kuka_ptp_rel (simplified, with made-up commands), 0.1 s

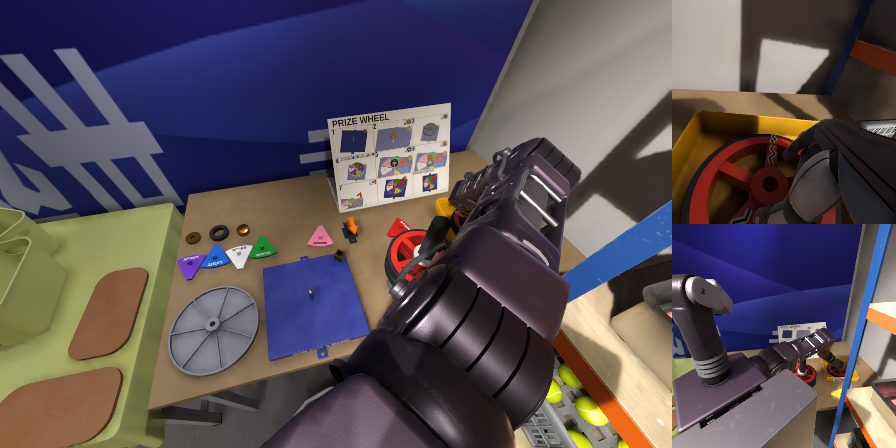R joints 13 89 -79 61 70 -48 170, 105 -741 50, 14 -43 -89, -95 -33 0, 37, tips 12 5 105, 13 74 106, 5 36 62, -9 34 54, -18 33 49. Torso joints 701. Base. Head -48 50. Camera 101 -62 638, 43 -48 -77, -74 -67 0

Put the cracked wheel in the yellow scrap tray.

PTP_REL {A1 0.43, A2 2.95, A3 0.78, A4 2.63, A5 1.20, A6 -1.70, A7 -0.53}
GRIP(40.0)
